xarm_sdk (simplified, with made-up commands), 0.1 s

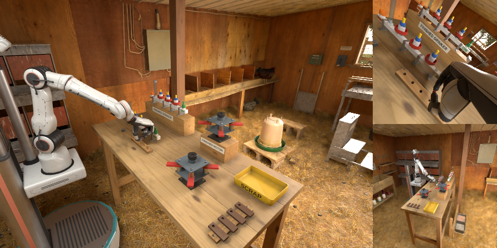R 537 -197 918, 4 2 -100, 96 27 5, 0, tips 24 51 154, 26 80 157, 9 62 96, -14 59 85, -31 57 77. Base. Camera 76 -1236 1522, 56 72 -41, 79 -61 0
arm.set_servo_cartesian([536.9, -197.3, 917.9, 177.3, -0.2, 105.7])
arm.set_gripper_position(0)
arm.move_thumb(24.3, 51.1, 154.2)
arm.move_index(25.8, 79.9, 156.6)
arm.move_middle(9.0, 62.4, 95.9)
arm.move_ring(-13.8, 59.3, 85.0)
arm.move_little(-30.8, 57.5, 77.2)
base.move(0.0, 0.0, 0.0)

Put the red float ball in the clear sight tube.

arm.set_servo_cartesian([544.8, -163.8, 950.8, 177.3, -0.2, 104.7])
arm.set_gripper_position(1)
arm.move_thumb(24.7, 52.1, 153.4)
arm.move_index(25.8, 77.3, 155.5)
arm.move_middle(9.0, 62.6, 96.2)
arm.move_ring(-14.5, 59.1, 84.2)
arm.move_little(-29.7, 56.8, 76.6)
